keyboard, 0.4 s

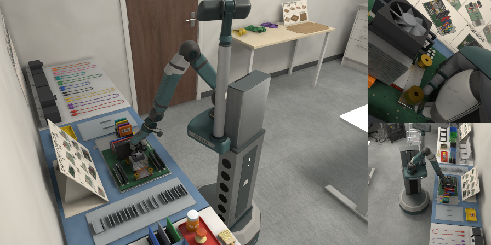R -245 1010 1187, 0 100 0, -94 0 -34, 6, tips 15 32 124, 15 61 126, 6 44 74. Base. Camera 1064, 0 57 82, 100 1 0

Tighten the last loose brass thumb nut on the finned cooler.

> d8 s24 q3 thumb 1 -1 1
